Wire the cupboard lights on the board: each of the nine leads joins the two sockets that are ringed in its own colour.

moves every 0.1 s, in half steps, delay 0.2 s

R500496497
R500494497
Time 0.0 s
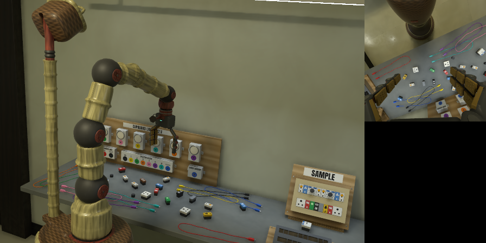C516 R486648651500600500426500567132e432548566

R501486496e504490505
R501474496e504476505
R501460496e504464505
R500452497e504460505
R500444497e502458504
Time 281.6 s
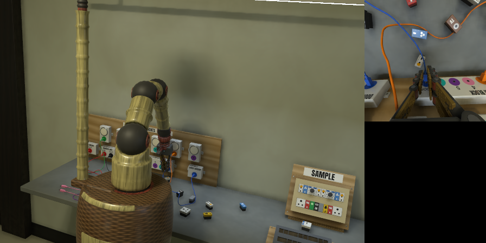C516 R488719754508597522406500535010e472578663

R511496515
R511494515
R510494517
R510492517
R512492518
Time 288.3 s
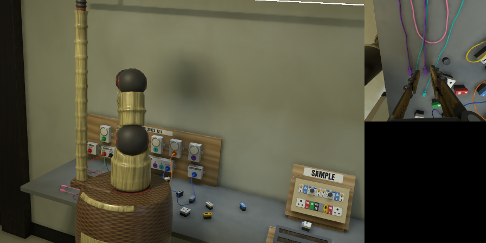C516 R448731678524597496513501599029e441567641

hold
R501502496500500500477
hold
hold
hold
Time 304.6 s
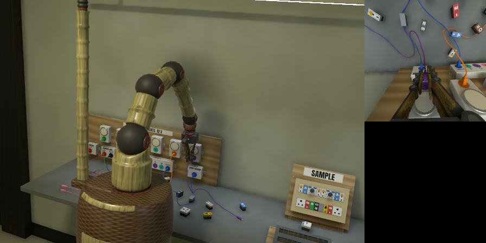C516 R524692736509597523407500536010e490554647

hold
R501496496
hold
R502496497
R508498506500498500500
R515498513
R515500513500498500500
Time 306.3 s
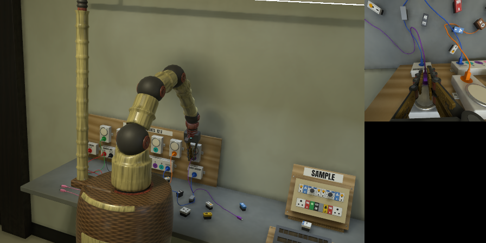C516 R527692741508597521406500535010e492558650

R508492516
R504492508
R503494500
R500496493
R498496489
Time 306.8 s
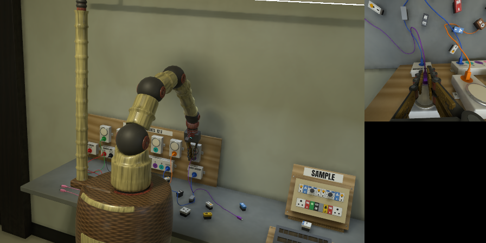C516 R527692741508598521406500534010e492559651

hold
hold
R498496489500500500522
hold
hold
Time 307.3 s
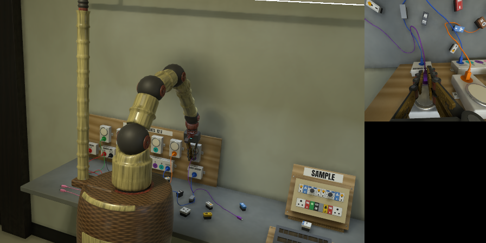C516 R527692741508597523406500535010e492557649

hold
R499494492
hold
hold
hold
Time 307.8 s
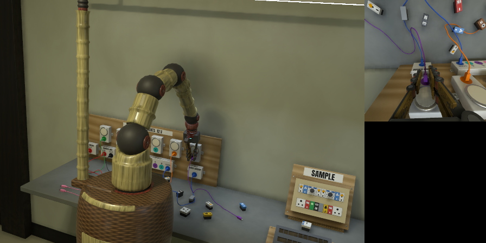C516 R527691740509597523406500535024e492556648

hold
hold
hold
hold
R498468489
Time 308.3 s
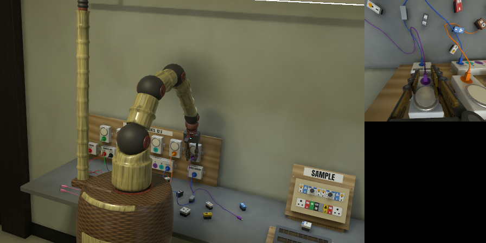C516 R527692740508597523406500535032e492556649

R496436482
R493406475500502500500
R490398466499506502500
R497408456499516502500
R509432443499526502500
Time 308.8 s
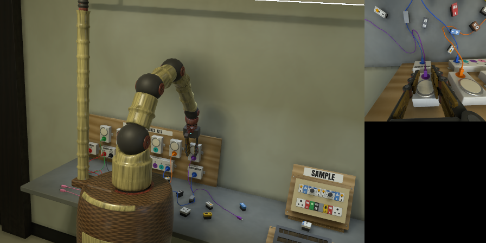C516 R526681737509597523406500535032e490548644

R529464422499538502500
R546488405500548500500
R556516402498556499500
R561536408497562500500
R563552420497568500500
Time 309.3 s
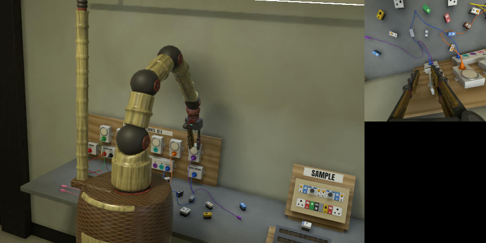C516 R530667721514597520419499559032e488535630

R565558426498570499500
R566560429498572499500
R565558431500572500500
R566556429498572499500
R569556429498572499500
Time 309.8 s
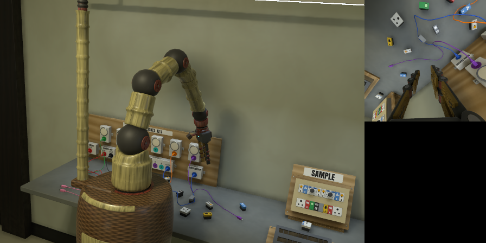C516 R547680700522597508467500594032e495539629

R571552428500572497500
R574552425500570497500
R576550422500566497500
R577548417500562500500
R576550419500556500500
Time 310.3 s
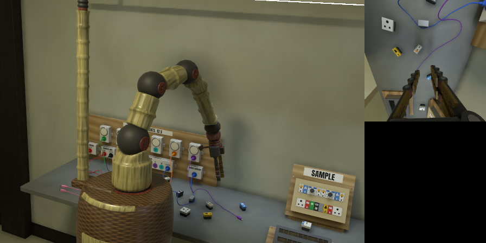C516 R566695682522597493531500595032e507550629

R572554424498550499500
R558560436500538497500
R543562450500526497500
R525558466500512497500
R511548481
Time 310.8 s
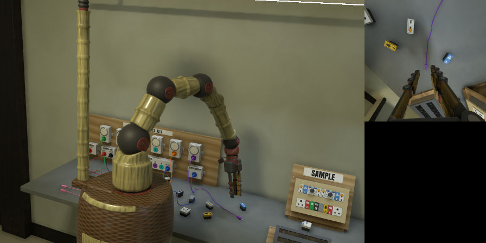C516 R586709662516597483572501570032e523564626

R503528492
hold
R497496500
R496496499500500500500
hold
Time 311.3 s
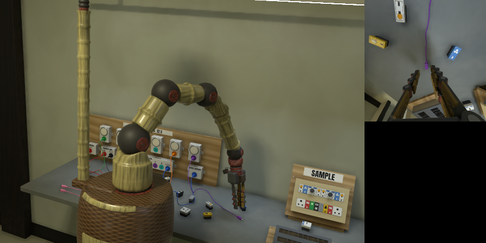C516 R590720658515597482576500566032e528572626

R498496499
hold
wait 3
R496496499
R494496501
hold
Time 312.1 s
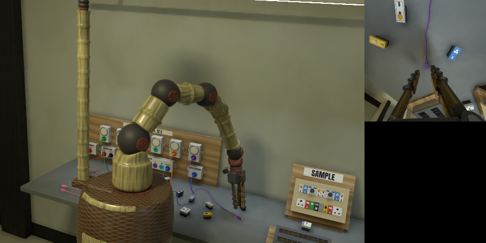C516 R590720658515597482576501566032e528572626

R496496499
hold
hold
R502518501500500500490
R502540504
R500556503
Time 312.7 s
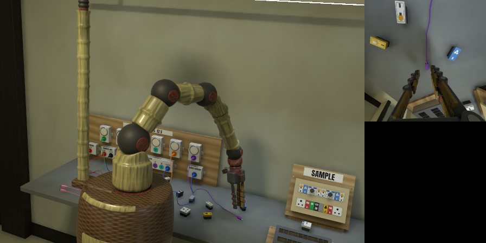C516 R589720658515597482576501566032e528572626

R500554503501498498500
R497546500
R496530499
R497512498
R497502498501500498500
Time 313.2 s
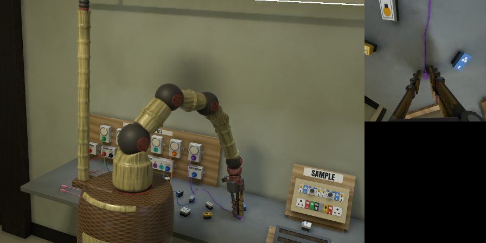C516 R590734659515597481575501566022e531583629

hold
R497502498500500500477
hold
hold
hold
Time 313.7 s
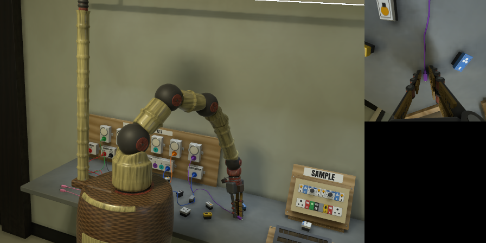C516 R590735659516597483575499566022e531584629

hold
hold
hold
hold
hold
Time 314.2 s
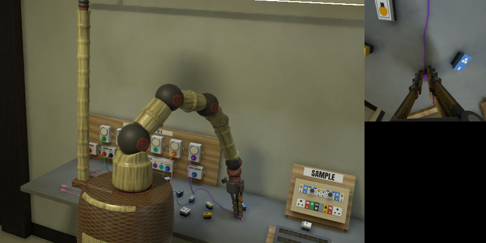C516 R590735659516597483575499566011e531584629

hold
hold
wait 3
R495472504
R492440514500498500500
R487408538501490498500
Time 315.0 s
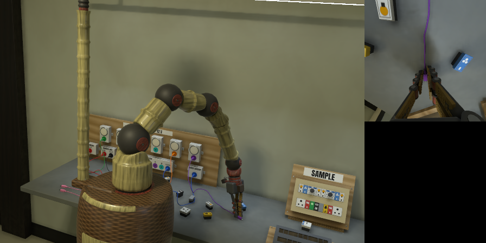C516 R590735659516597482575499566010e531584629

R475398556500478500500
R466396571499464502500
R464400580499454502500
R464406585500448500500
R462410586500442500500
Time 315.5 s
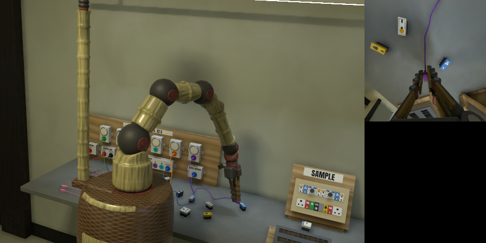C516 R585715670519597485564499577010e523569630

R460414587499436502500
R461414588499432502500
R462414586500430500500
R462412584500428500500
R462406576500428500500
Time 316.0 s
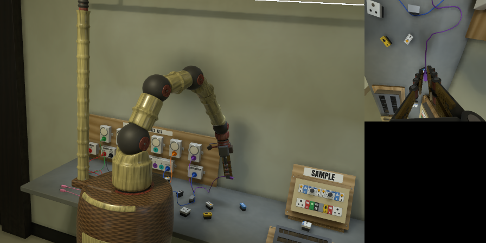C516 R576692693524597496515500599010e511554633

R465398569502428501500
R465392559502428501500
R466384544499430502500
R468376527499434502500
R469372509502438501500
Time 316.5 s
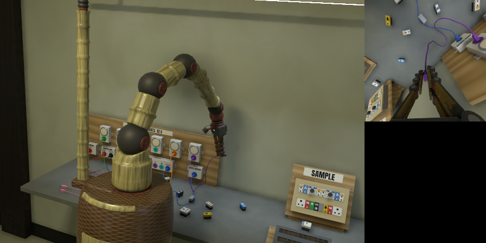C516 R566667713522597512451500587010e502541631

R470372483502442501500
R473370466499448502500
R472372457499458502500
R465378463499470502500
R455400487497484500500
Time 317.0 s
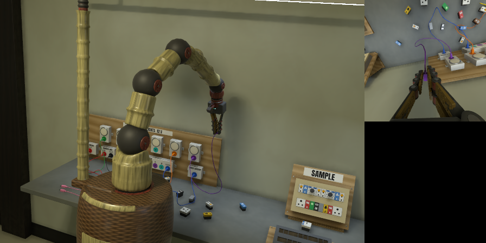C516 R558635713513597522413500549010e495525618

R447426519
R443468555
R442502584
R439536594
R436556592
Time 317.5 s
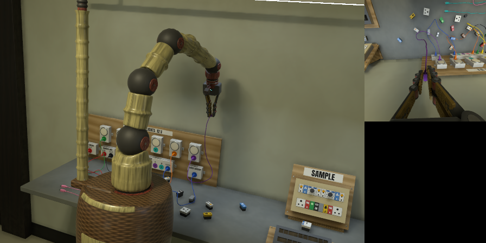C516 R546613714509597523407501536010e487518612

R429572575
R423580558
R420588543
R418592535
R418596525
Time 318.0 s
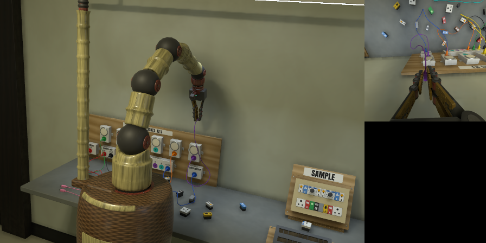C516 R528629737509597521407501536010e484527629

R419600520
R419602513
R418600508
R419600503
R418600500
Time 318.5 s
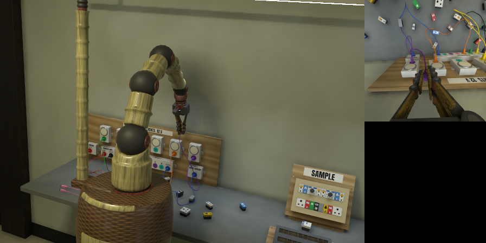C516 R506655745510597522407501536010e477537640

R420602501
R422602503
R422602505
R423602508
R428602515
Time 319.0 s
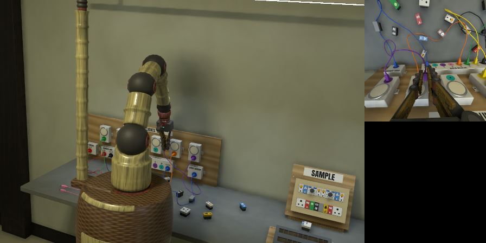C516 R484683747510597522407501536010e469549650

R433600521
R447592526
R462576532
R483554534503498502500
R498532533
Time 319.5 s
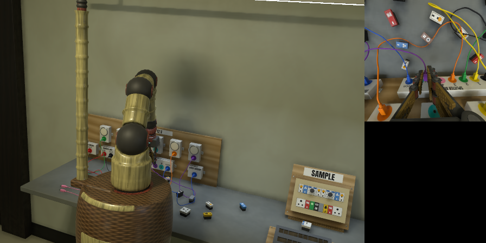C516 R466710752510597521407501536010e459569661

R506512519
hold
hold
R501492498
hold
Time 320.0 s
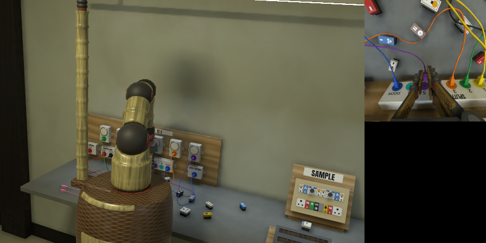C516 R464719759509597522407500536010e458579666

hold
hold
hold
hold
hold
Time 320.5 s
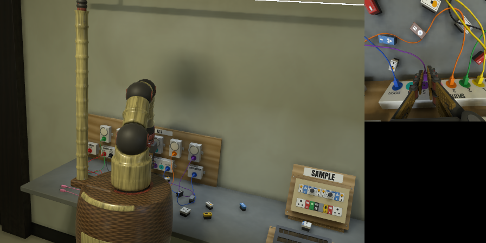C516 R464719759509597523407500536010e458580666

hold
R502496497
R505496496
hold
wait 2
R508496503
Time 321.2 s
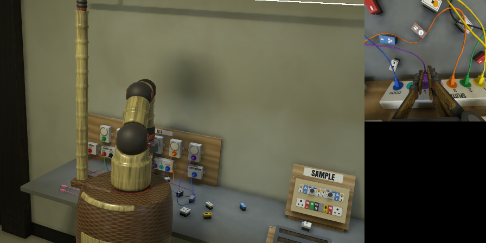C516 R464719759509597523407500536010e459579666

R516498509500498500500
R515498511
R509498509
R505496506
R504494508
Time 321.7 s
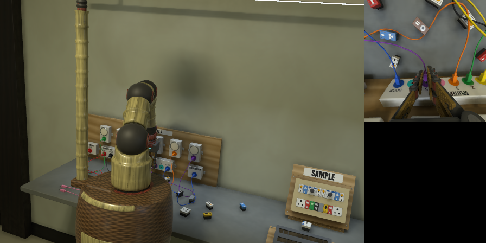C516 R466719761508597522406500535010e460581667

R506494512
R508494516
R511496515
R511494515
R513494519
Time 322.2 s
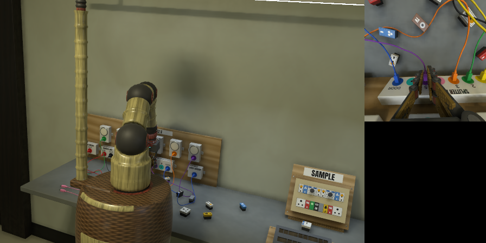C516 R467719763508597522406500534010e460583668

R512492518
hold
hold
R509494509
R504494501
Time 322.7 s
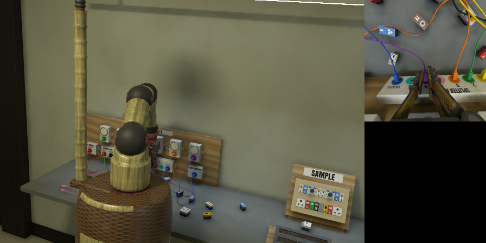C516 R467719764507598521406500534010e461585669

R502496494
R501496488
hold
hold
R500494493500500500500
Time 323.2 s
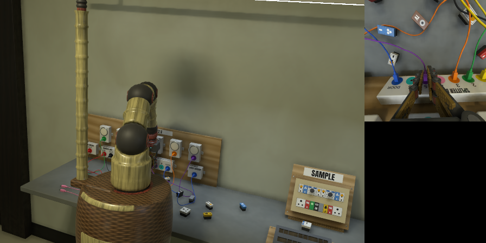C516 R467719764508597523406500534010e461583668

hold
hold
hold
R500494493500500500522
hold
hold
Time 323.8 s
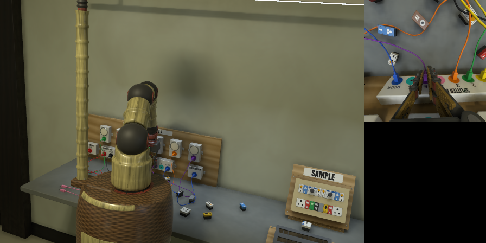C516 R467719764508597523406499534010e461582667

R499494494
hold
hold
hold
hold
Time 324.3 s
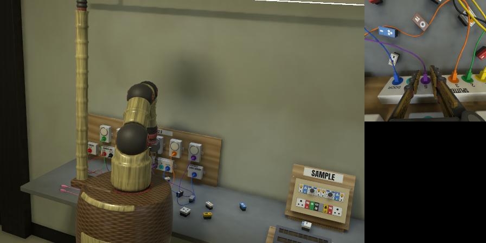C516 R467719763508597523406499534032e461582667

hold
hold
hold
R500474490501502498500
R497448480
R493416475
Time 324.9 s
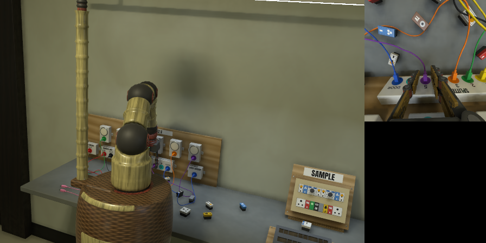C516 R467719764508597523406499534032e461582667

R492400467
R492394457
R491396447
R495400435
R498404424
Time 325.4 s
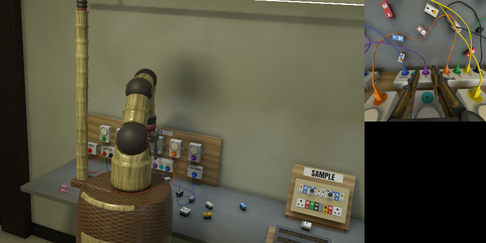C516 R465699757509597524406500535032e459564659

R500406418
R500408414
R502408412
R504412412496500499500
R506414413
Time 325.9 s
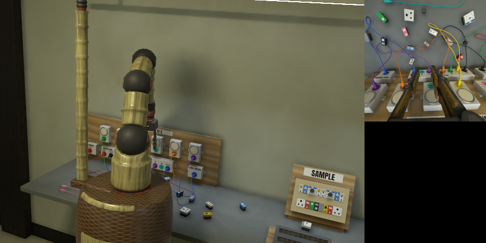C516 R464675738509597524406500535032e459539640

R508418417
R508428424
R508440437
R506452450
R505464462
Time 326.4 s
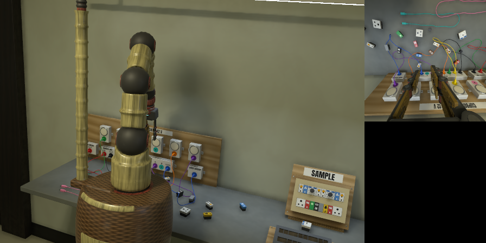C516 R465654716509597524406500534032e459522617

R504480478
hold
R502496497
hold
hold
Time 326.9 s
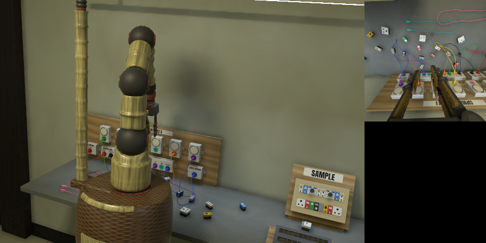C516 R466647709509597523406500535032e459517609

hold
hold
R501496496
hold
hold
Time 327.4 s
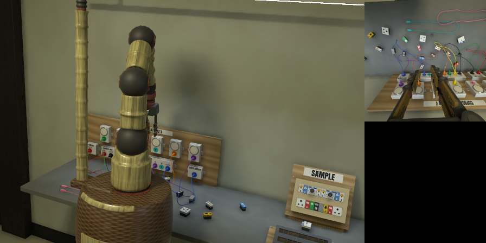C516 R466647708509597522406501535032e459517608

R502496497 B500504500
B500514500
B499527500
B499537500
B499540500
B499535500
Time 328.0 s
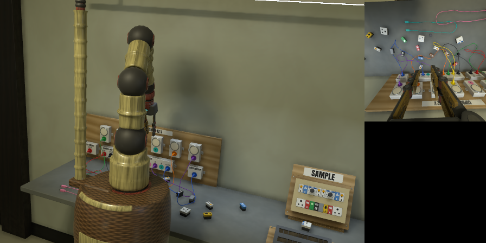C516 R462646710508597523406500535032e454517610

B499525501
hold
hold
hold
hold
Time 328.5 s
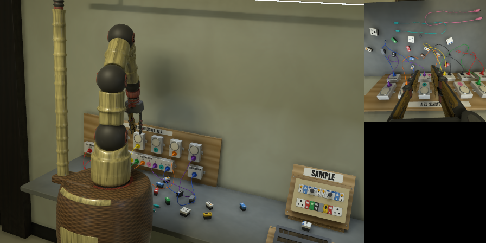C516 R445647716510597522406501534032e440517615

hold
hold
hold
hold
hold
